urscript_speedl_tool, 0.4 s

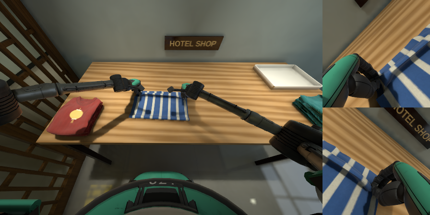R 135 498 455, 0 99 12, 8 -12 99, 0, tips 17 49 120, 20 60 126, 3 55 124, -12 52 122, -27 54 110. L -146 499 491, 4 99 12, -25 13 -96, 0, tips 14 -48 121, 17 -59 126, 4 -53 125, -13 -49 122, -27 -51 109. Base. Head 0 48. Camera 1323, 0 80 60, 100 0 0

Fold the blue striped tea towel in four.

speedl(in_tool([0.000, 0.009, 0.012, 0.24, 0.01, 0.01]), a=5) # right
rq_move(255) # right
set_thumb([0.000, 0.000, 0.000]) # right
set_index([0.000, 0.000, 0.000]) # right
set_middle([0.000, 0.000, 0.000]) # right
set_ring([0.000, 0.000, 0.000]) # right
set_little([0.000, 0.000, 0.000]) # right
speedl(in_tool([-0.001, -0.007, 0.009, -0.23, 0.00, 0.00]), a=5) # left
rq_move(255) # left
set_thumb([0.000, 0.000, 0.000]) # left
set_index([0.000, 0.000, 0.000]) # left
set_middle([0.000, 0.000, 0.000]) # left
set_ring([0.000, 0.000, 0.000]) # left
set_little([0.000, 0.000, 0.000]) # left
set_base([0.000, 0.000, 0.000])
set_head([0.00, 0.00])
